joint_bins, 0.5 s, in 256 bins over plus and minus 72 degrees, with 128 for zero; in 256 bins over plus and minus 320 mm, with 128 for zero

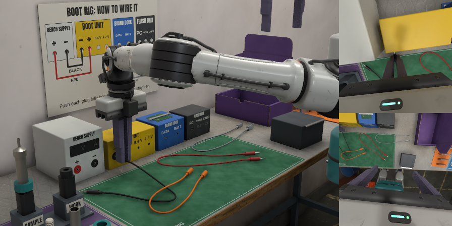R joints 152 7 -114 73 -29 99 -123, 372 -18 362, 0 0 -100, 0 -100 0, 128. L joints 110 56 -118 78 103 -81 24, 522 416 44, 1 0 -100, 11 -99 0, 10. Torso joints 282. Base. Camera -362 991 485, 74 -61 -29, -64 -77 -1

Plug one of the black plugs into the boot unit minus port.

128 128 128 127 128 128 128 255 124 120 130 114 130 128 122 0 128 128 128 128
